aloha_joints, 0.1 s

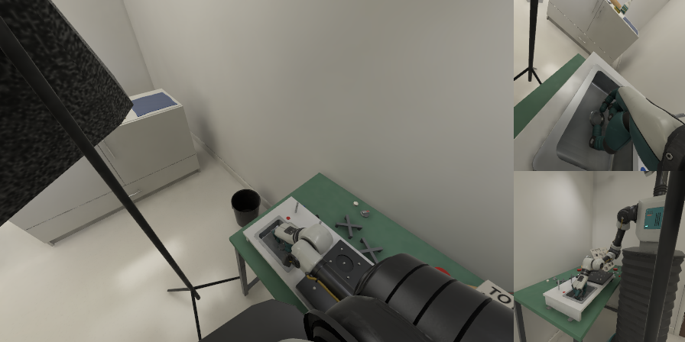R joints -25 22 114 19 -50 -1, 317 -306 828, 1 -2 -100, 99 17 1, 17, tips 16 24 107, 17 67 108, 6 45 63, -10 43 56, -22 41 51. Torso joints 462. Base. Head -30 44. Camera 60 -46 1568, 62 -36 -69, -50 -87 0
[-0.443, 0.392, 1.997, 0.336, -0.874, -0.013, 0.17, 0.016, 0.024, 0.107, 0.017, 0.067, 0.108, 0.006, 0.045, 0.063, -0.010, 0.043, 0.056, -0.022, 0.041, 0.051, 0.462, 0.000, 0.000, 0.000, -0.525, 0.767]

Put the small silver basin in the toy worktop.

[-0.444, 0.394, 1.999, 0.336, -0.876, -0.012, 0.16, 0.016, 0.024, 0.107, 0.017, 0.068, 0.108, 0.006, 0.045, 0.064, -0.010, 0.043, 0.057, -0.022, 0.042, 0.052, 0.462, 0.000, 0.000, 0.000, -0.523, 0.767]
